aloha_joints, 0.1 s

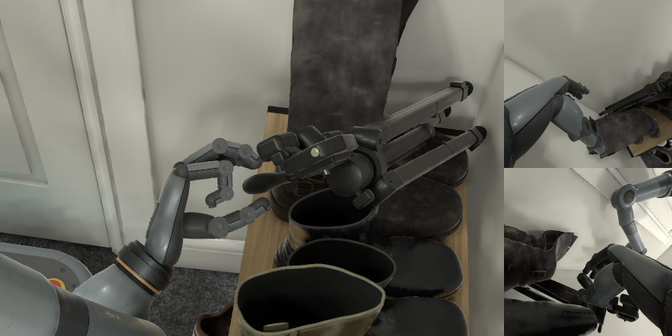R joints 54 26 -124 55 -94 -86 121, 513 -5 209, 91 41 2, -35 75 56, 32, tips 17 23 124, 26 71 125, 6 71 125, -13 40 66. L joints 34 13 -2 119 10 -115 17, 565 222 515, 0 0 -100, -100 0 0, 96, tips 17 13 122, 29 -106 124, 6 -107 125, -18 -107 121. Torso joints 711. Camera 567 -536 944, -6 60 -80, 99 14 3
[0.595, 0.230, -0.036, 2.085, 0.183, -2.001, 0.293, 1.00, 0.017, 0.013, 0.122, 0.029, -0.106, 0.124, 0.006, -0.107, 0.125, -0.018, -0.107, 0.121, 0.936, 0.461, -2.169, 0.953, -1.648, -1.499, 2.108, 0.33, 0.017, 0.023, 0.124, 0.026, 0.071, 0.125, 0.006, 0.071, 0.125, -0.013, 0.040, 0.066, 0.711]

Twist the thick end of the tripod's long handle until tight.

[0.596, 0.230, -0.036, 2.085, 0.183, -2.002, 0.292, 1.00, 0.017, 0.013, 0.122, 0.029, -0.106, 0.124, 0.006, -0.107, 0.125, -0.018, -0.107, 0.121, 0.964, 0.515, -2.164, 1.117, -1.539, -1.407, 1.947, 0.33, 0.017, 0.022, 0.124, 0.026, 0.071, 0.125, 0.006, 0.071, 0.124, -0.013, 0.040, 0.066, 0.711]
